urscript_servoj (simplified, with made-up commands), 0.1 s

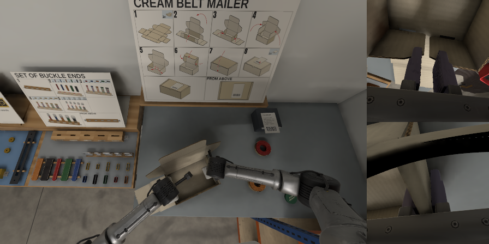R joints 17 36 -75 105 24 -79 54, 267 -159 37, 2 -7 -100, 27 -96 7, 12. L joints -4 19 -56 113 7 -94 -16, 208 54 84, 1 -1 -100, -96 -27 0, 20. Torso joints 584. Base. Head -8 69. Camera 215 -8 887, 36 -5 -93, -14 -99 0
right: servoj([0.2925, 0.6295, -1.3006, 1.8341, 0.4143, -1.3756, 0.9438])
right: rq_move(223)
left: servoj([-0.0687, 0.3334, -0.9785, 1.9757, 0.1263, -1.6477, -0.2783])
left: rq_move(202)
set_torso([0.584])
set_base([0.000, 0.000, 0.0000])
set_head([-0.1398, 1.1999])

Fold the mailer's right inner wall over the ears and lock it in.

right: servoj([0.2984, 0.5908, -1.3283, 1.8106, 0.3357, -1.4753, 0.9794])
right: rq_move(196)
left: servoj([-0.0701, 0.3356, -0.9791, 1.9646, 0.1238, -1.6390, -0.2788])
left: rq_move(200)
set_torso([0.583])
set_base([0.000, 0.000, 0.0003])
